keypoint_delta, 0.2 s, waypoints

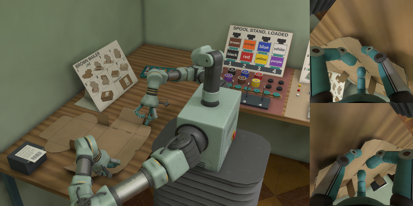R -58 981 1351, -20 89 -42, -38 -46 -80, 14, tips 0 -7 150, 17 9 108, -16 10 108. L -217 979 1007, 19 89 42, -37 46 -81, 14, tips 0 8 150, 16 -9 108, -16 -10 108. Base. Camera 1817, -1 54 84, 100 1 0

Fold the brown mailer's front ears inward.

R486473470512508524515519528t500509496i500500501m500500500 L514473529492505485483523463t500492496i501500500m500500500 B500500500
